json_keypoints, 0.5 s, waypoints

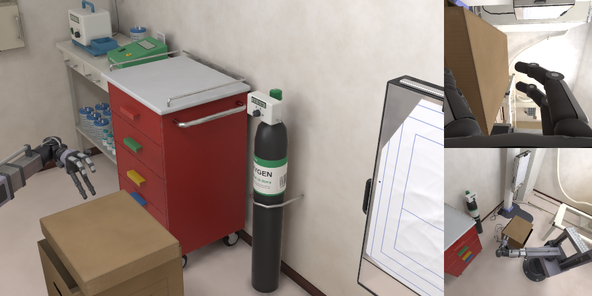R 515 -330 805, -58 -82 -5, -3 -4 100, 89, tips 18 -102 129, 18 3 143, -18 3 143, -18 -102 130. Camera -990 -1056 1742, 87 14 -46, 16 -99 0
{"arm": {"points": [584.3, -231.9, 811.2, 516.6, -327.4, 750.4, 513.5, -332.1, 859.4], "thumb": [18.4, -102.2, 129.3], "index": [18.4, 3.0, 143.3], "middle": [-18.4, 3.0, 143.3], "ring": [-18.4, -101.8, 130.0]}}

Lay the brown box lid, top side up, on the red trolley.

{"arm": {"points": [584.3, -231.8, 727.6, 516.2, -328.0, 668.6, 514.0, -331.5, 777.6], "thumb": [18.4, -102.3, 129.1], "index": [18.4, 2.9, 142.9], "middle": [-18.4, 2.9, 142.9], "ring": [-18.4, -101.4, 130.4]}}
